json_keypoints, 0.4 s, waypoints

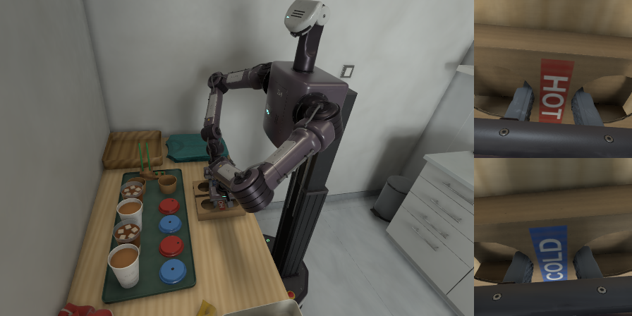R 314 -100 20, 0 38 -93, -100 0 0, 38. L 314 4 29, 0 -25 -97, 100 0 0, 38. Base. Camera 515 817 838, -25 -80 -55, -97 24 9
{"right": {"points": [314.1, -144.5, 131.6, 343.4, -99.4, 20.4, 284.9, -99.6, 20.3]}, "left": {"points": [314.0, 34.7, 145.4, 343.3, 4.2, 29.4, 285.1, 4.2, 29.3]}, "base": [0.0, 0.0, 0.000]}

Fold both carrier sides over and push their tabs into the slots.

{"right": {"points": [314.3, -142.9, 131.0, 341.7, -97.6, 19.9, 287.0, -97.9, 19.8]}, "left": {"points": [314.2, 34.6, 145.2, 362.0, 3.7, 29.3, 266.8, 3.6, 29.2]}, "base": [0.5, -0.4, 0.000]}
